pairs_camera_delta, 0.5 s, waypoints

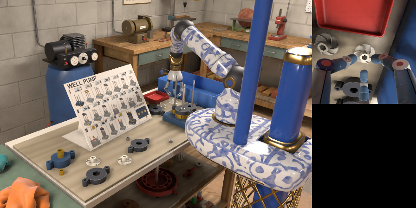R 104 -57 1828, -3 92 39, 88 -16 44, 33, tips 0 -25 146, 21 12 146, -21 12 147. Base. Camera 737, 4 -92 -40

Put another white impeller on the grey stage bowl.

position x=+0 y=+19 z=+9 rotation rx=+0.3 ry=-0.1 rz=+0.3 grip=+1 thumb thumb_x=+0 thumb_y=+0 thumb_z=+0 index index_x=+0 index_y=+0 index_z=+0 middle middle_x=+0 middle_y=+0 middle_z=+0 | base forward=+0 left=+0 turn_left=+0.0
